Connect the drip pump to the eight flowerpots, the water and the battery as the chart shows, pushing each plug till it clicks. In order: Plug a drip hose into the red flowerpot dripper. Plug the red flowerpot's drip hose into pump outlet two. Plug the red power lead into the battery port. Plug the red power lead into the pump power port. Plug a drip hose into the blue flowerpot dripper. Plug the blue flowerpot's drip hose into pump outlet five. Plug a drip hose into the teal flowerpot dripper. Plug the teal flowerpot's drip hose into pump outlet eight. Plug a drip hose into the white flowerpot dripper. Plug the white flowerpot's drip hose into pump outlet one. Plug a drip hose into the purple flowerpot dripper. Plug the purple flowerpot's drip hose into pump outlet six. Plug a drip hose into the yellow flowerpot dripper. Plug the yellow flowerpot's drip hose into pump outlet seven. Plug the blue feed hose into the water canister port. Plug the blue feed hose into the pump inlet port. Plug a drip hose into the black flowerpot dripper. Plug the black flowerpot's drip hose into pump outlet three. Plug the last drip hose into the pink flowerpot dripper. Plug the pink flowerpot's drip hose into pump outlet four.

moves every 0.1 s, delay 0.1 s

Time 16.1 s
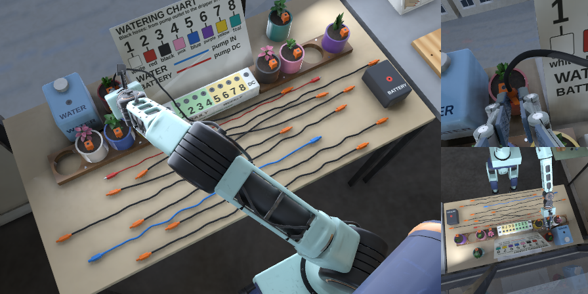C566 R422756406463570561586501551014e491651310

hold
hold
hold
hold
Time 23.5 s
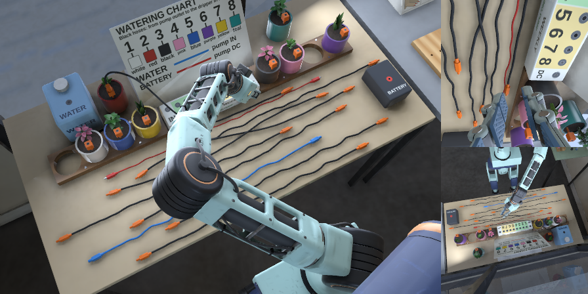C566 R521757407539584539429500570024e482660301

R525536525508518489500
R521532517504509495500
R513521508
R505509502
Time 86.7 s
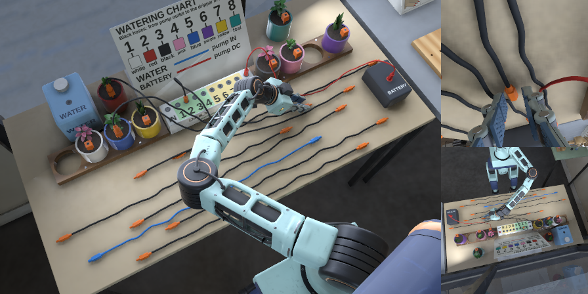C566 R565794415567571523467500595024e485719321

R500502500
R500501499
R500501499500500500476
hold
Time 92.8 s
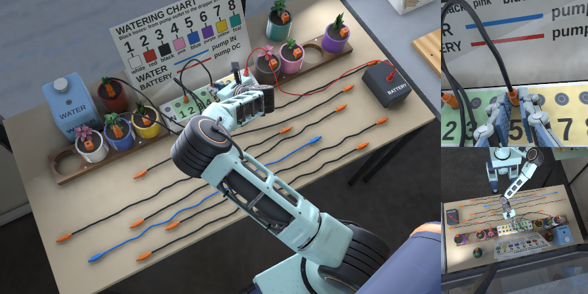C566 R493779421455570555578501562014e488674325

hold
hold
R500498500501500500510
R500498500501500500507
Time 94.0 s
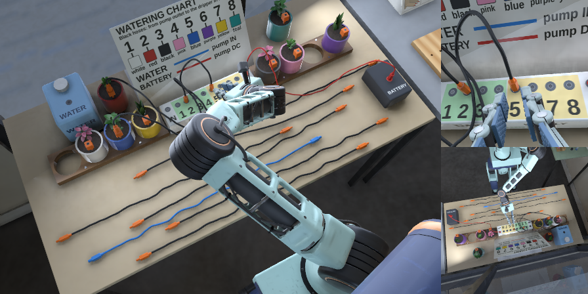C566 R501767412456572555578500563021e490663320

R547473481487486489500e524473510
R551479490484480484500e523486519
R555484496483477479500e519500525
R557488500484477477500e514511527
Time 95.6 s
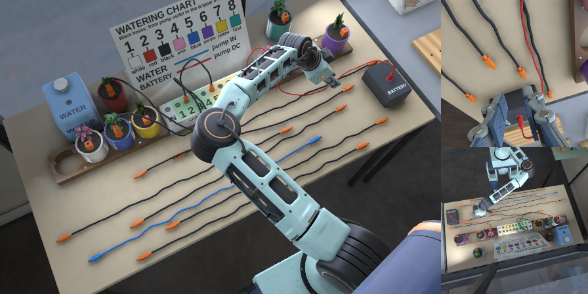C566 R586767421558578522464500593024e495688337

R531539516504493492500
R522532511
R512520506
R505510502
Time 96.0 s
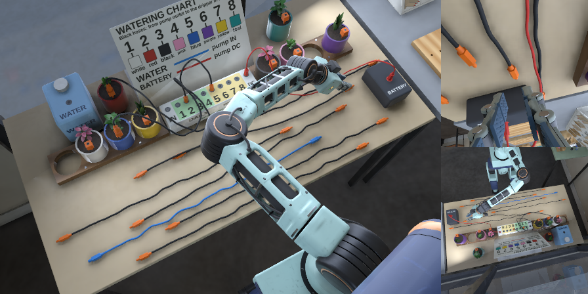C566 R598781427563571530456501590024e499702342

hold
hold
hold
R505508504501498500500
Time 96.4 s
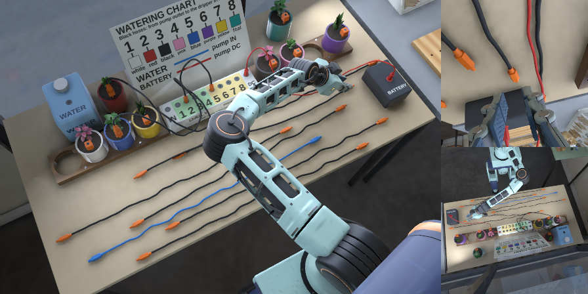C566 R599783427563571531456500590024e500703343

R510516507500496500500
R513521507500495500500e513507510
R511521506500495500500e513506510
R506518504e510505507
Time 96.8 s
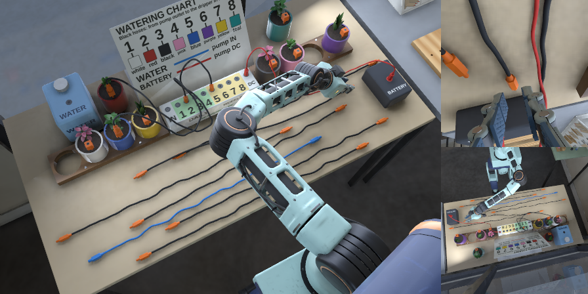C566 R603790430562571534451500587024e504704346

R503514502e506505504
R501509501
R500506500
R499502500
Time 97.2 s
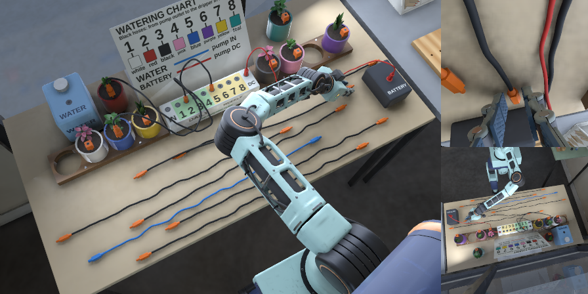C566 R604795431561571535450500586024e507707348

hold
hold
R499501499500500500490
R499501499500500500490
R500501500500500500476
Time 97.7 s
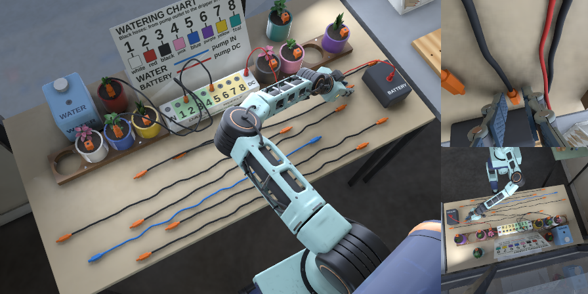C566 R604795430561571536450500586022e507707348

hold
hold
hold
hold
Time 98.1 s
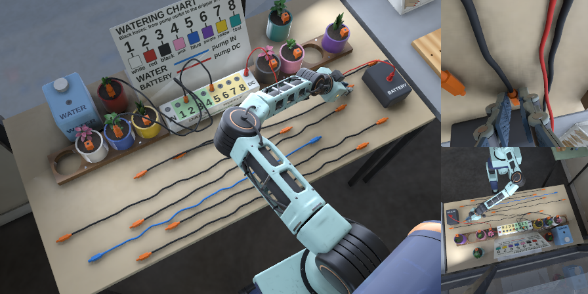C566 R604795430561571536450500586014e507707348

hold
R496489498
R491476496499501501500
R484461496497508507500
R480452496494517514500
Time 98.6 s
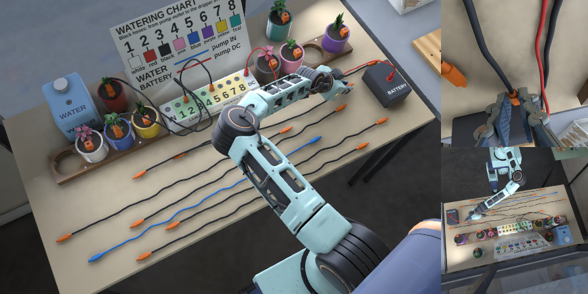C566 R602790430561571535450500587014e505703347

R479449499492526521500e520470514
R482453501492531525500
R483456503494532527500
R482456504498533529500
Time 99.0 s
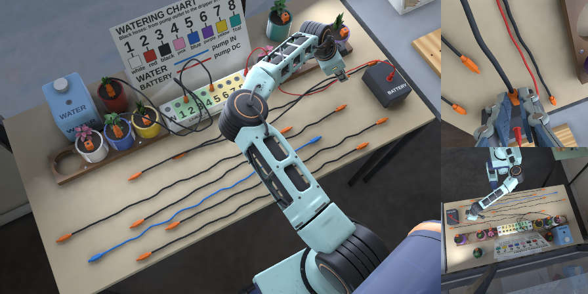C566 R593770429546588510482498598014e512690351

R480458506502533529500
R477461509506533529500e543469509
R474465512509534528500e529471501
R472470515512533527500e515470494
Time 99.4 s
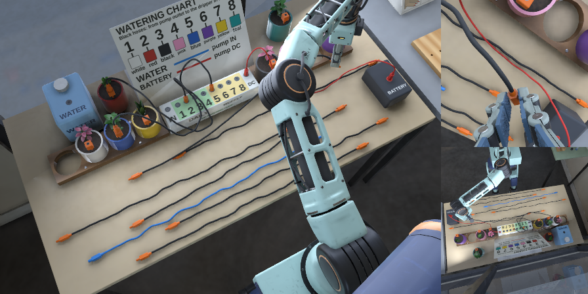C566 R585752432507600499531499595014e533675358

R470476520516533525500e500471489
R471484524519533522500e487474485
R470492528521532519500e476478482
R469499532523532516500e469484480
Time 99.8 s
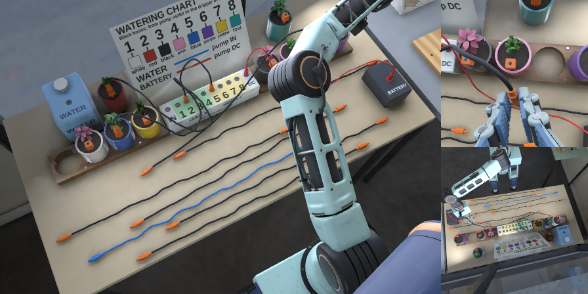C566 R572742440476593527573499568014e534663354

R470507536522529511500e467496483
R471515540519525508500e469509489
R474524545512516504500e482525503
R478531547505507501500e497537515
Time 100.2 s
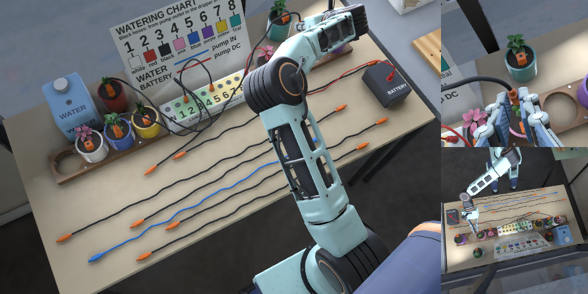C566 R559744456479574564595501531014e522660348

R485529539
R492522525
R496510512
hold
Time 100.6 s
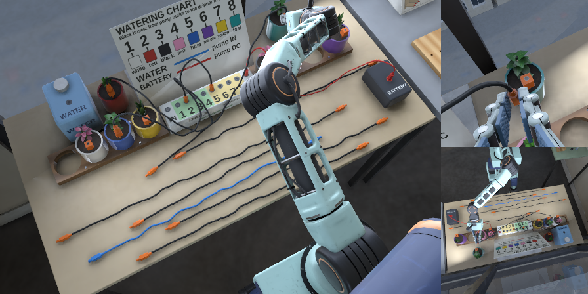C566 R552755472482571568597501524014e523674354

hold
R500501500
hold
R501501502
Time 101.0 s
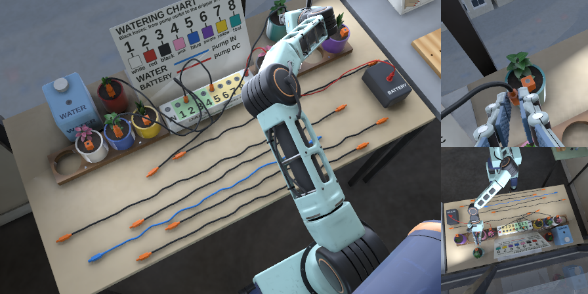C566 R552756473482571569597500525014e523675354

R509502511
R515505520
R510506523
R500503520e512516508
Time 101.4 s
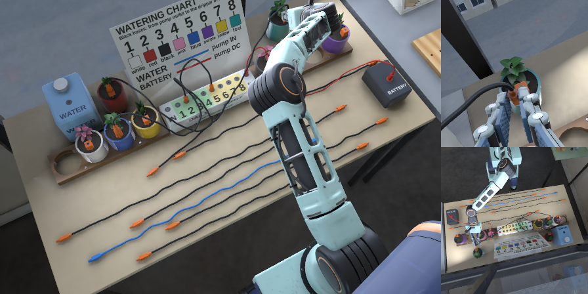C566 R555757478482571568597500525014e528678357

R497501513e505512504
R498500506
R500501502
R500502501500500500500
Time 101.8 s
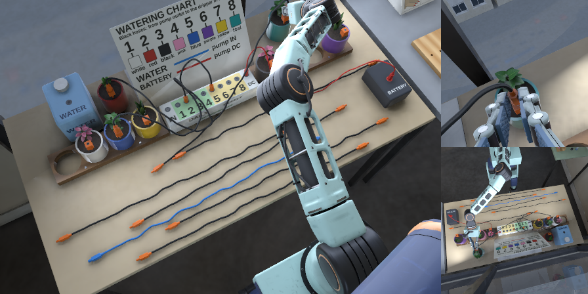C566 R555758484482571568597500525014e532683360

R500503501
R500505500
R500507499
R500510499
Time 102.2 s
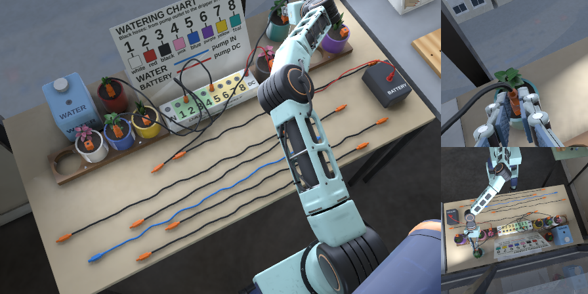C566 R555759484482571568597500525014e532684360

R500512499
R500514499
R500514499
R500516499
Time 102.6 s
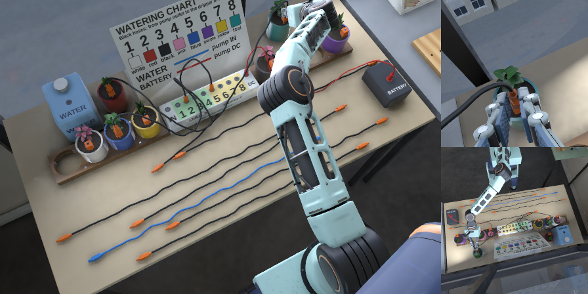C566 R555761484482570570597500525014e532684360

R500516499
hold
hold
R500505500
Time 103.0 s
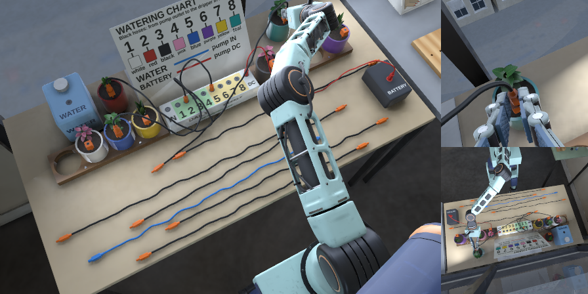C566 R555762484482569570597500525014e532685360

R500499500
R500498500
hold
R500498500
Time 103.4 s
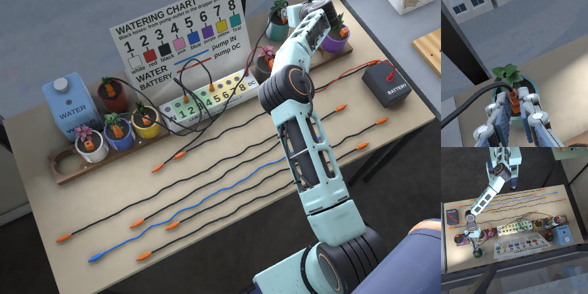C566 R555762484482571568597500525014e533684360

hold
R500498500500500500510
R500498500500500500507
hold
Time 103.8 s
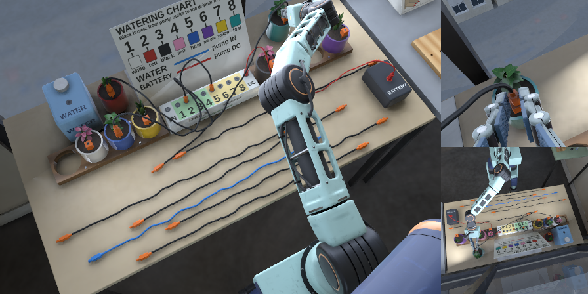C566 R555762484482571568597500525020e533684360

hold
R500498499
R501486496e494494497
R502472492
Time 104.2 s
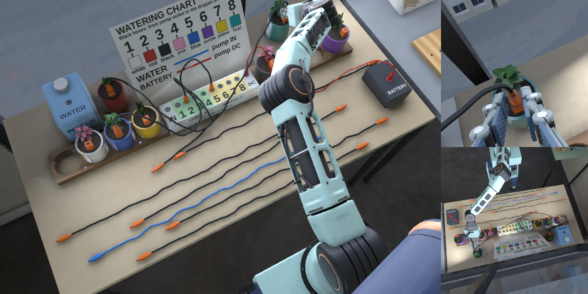C566 R555760484482571568597500525021e533684360

R504460482
R508457470500500500503
R508473454e478460477
R505494442e475468475
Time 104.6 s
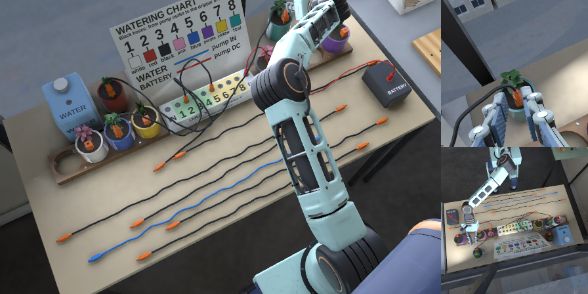C566 R558744474482570569597500525024e527671355

R495501437499498500500e475469472
R486499437499493500500e479470471
R482500443499481500500e495477484
R482503450498469499500e513487500
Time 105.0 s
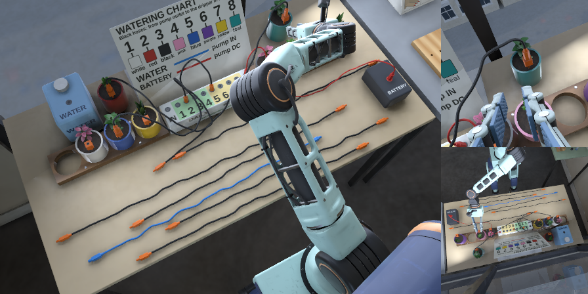C566 R554743447477570567595500533024e517657343

R485504460497461499500e526498514
R486505465497456499500e532508522
R487504470497454498500e531515524
R486505472497454497500e525519522
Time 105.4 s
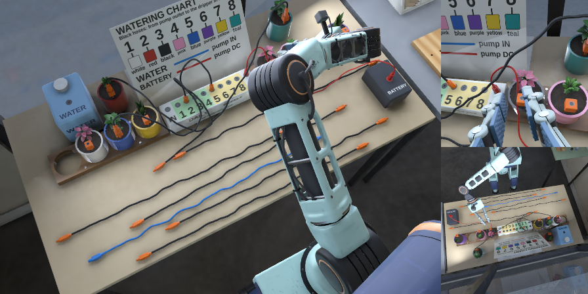C566 R548745430446572543562499579024e525655346

R484504471497453496500e519521519
R484504472498455495500e510521514
R483504472499456493500
R482504471500455493500e499507502
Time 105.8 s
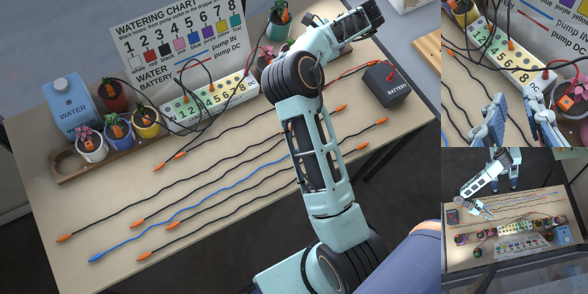C566 R541746418437578499498499600024e532662353

R480503471502455493500e491502497
R479503472504456492500
R475504472506456492500
R473504473507457493500
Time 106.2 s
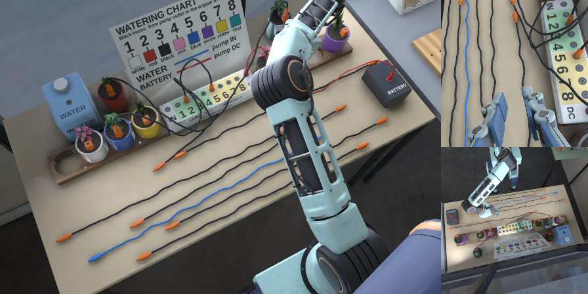C566 R532747406460585467436499577024e527664352

R472504473509457494500e455493469
R471504474511457494500e452490461
R470505475512458496500e457485455
R470505476513458498500e462481449
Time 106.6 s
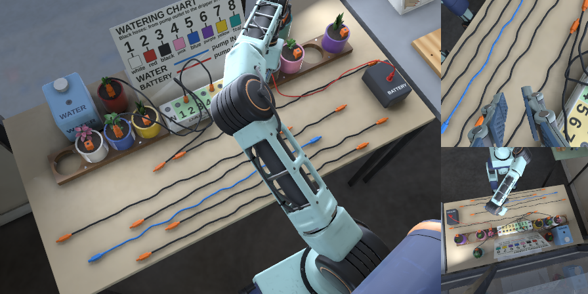C566 R519749394492593465402499521024e508661339

R470506478514458500500e470478447
R468506480515458503500e479475446
R469506482514458506500e489473451
R470507484514458508500e500471459
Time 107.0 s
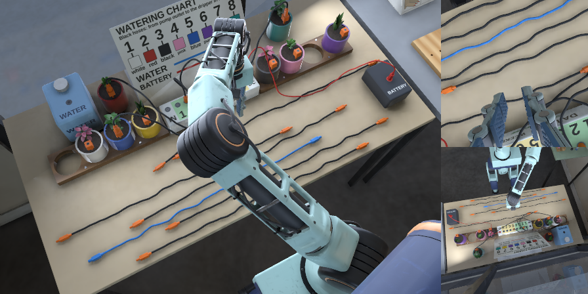C566 R505752385505599486409499459024e495651316

R471508487513459510500e511469470
R471508489512459513500e520470484
R471508491509459516500e527472501
R472508493507459517500e531478517
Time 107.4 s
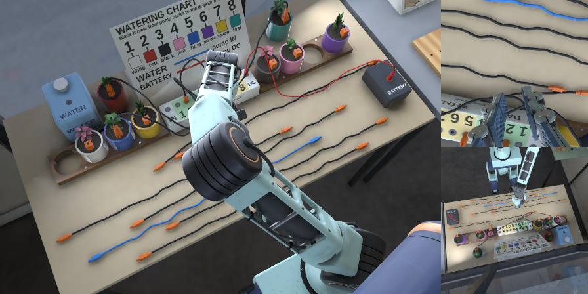C566 R492756379490599505451500413024e498638303

R472509495505460519500e531489530
R472511496502460521500e526502540
R472512497499459522500e519517549
R472513498496460522500e512530553
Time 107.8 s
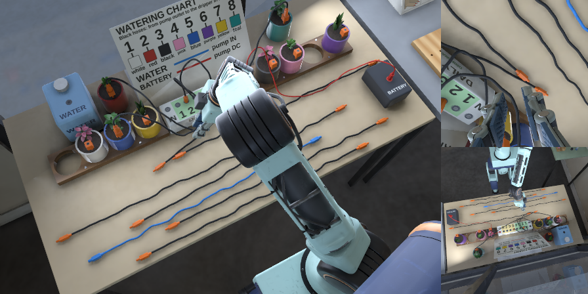C566 R480760377462592496510500401024e510634314

R469517496492462521500e505546556
R466522494489464519500e499560553
R463531489490472515500e492564541
R464538485492481510500
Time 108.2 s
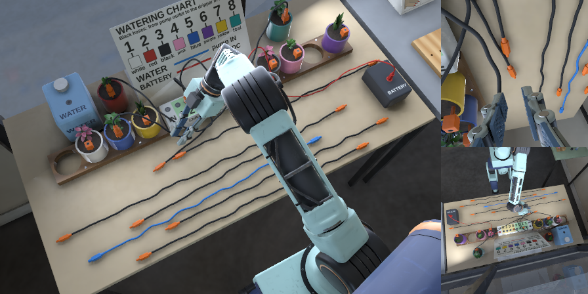C566 R466768375450577460562500421024e512652337

R473535484496491505500
R485527487499498502500
R494514493
hold
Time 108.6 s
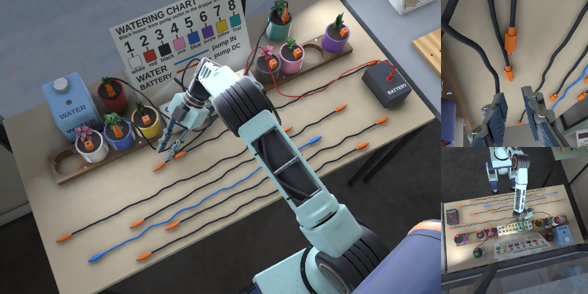C566 R456782369451571450571500430024e508670344

R500501500500500500500
hold
hold
R504500495500503500500
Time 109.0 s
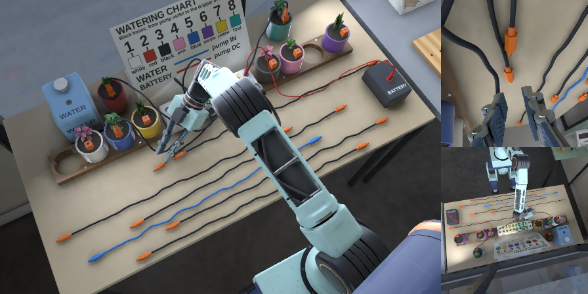C566 R455782369450571450571500430024e508671344

R506501490500506500500
R503507488500507500500
R497514490500506500500
R492518494500504500500
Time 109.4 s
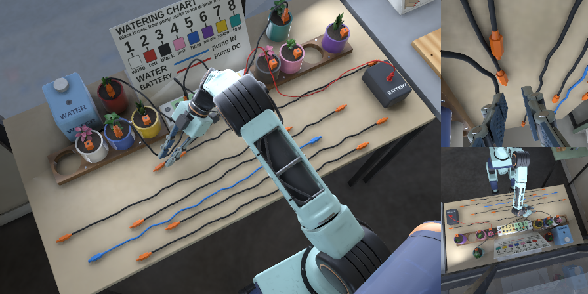C566 R457784365446571454565500424024e509667343

R489517499
R490514502
R492510503e494512500
R496509502
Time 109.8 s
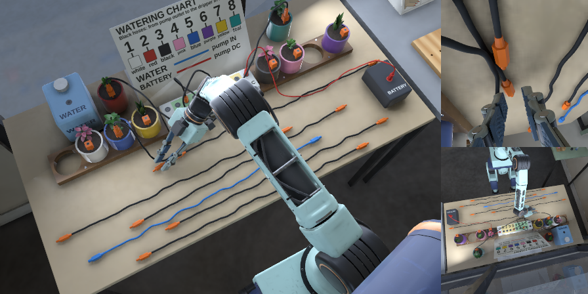C566 R453791365445571455563500423024e507672344

R499510501
R501509501
R501506501
R501506501
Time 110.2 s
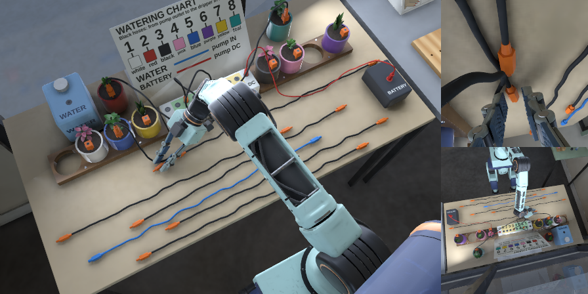C566 R452793365445570455563501423024e506676344

R501506501500500499476
hold
hold
hold
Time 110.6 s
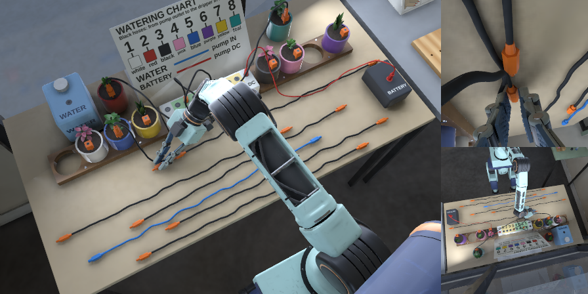C566 R451794365444570455564502423014e506676344

hold
hold
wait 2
R503501499
R503495499
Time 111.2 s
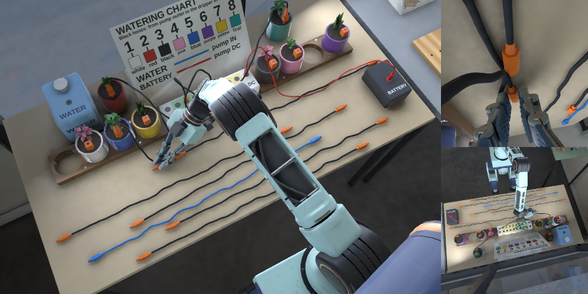C566 R451794365444570455563502423014e506676344

R503486497
R504477494
R508472492500498500500
R512474492500496500500e502478491
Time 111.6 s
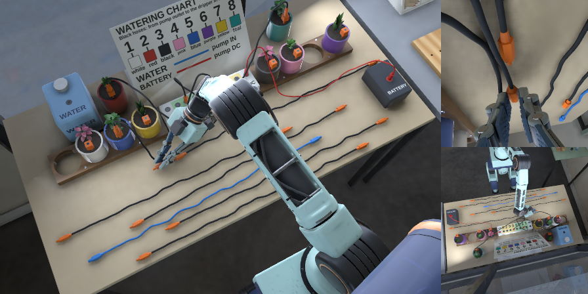C566 R453788364445571456563501423014e507670343

R514487491499495500500
R512502489499495500500
R508514492
R504518495
